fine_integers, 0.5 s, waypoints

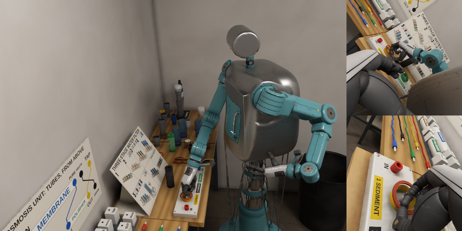R 390 137 40, 2 1 -100, 77 64 2, 0, tips 18 37 106, 19 53 108, 7 45 64. L 63 203 218, 24 -97 3, -91 -22 34, 96, tips 15 12 123, 21 -106 124, 4 -106 125. Base. Camera 556 1287 1017, -10 -90 -42, -98 15 -9
38974,13723,4018,13293,28278,251,0,1765,3695,10643,1908,5322,10802,652,4461,6407,6272,20259,21786,14673,-7781,11453,9600,1515,1199,12309,2122,-10565,12424,406,-10618,12530,0,0,0

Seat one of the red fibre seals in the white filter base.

39223,13899,4665,13278,28278,244,1237,1660,2448,10730,1714,6786,10799,652,4361,7007,6277,20255,21797,14673,-7775,11452,9600,1514,1192,12311,2123,-10561,12426,406,-10614,12531,-5,2,0
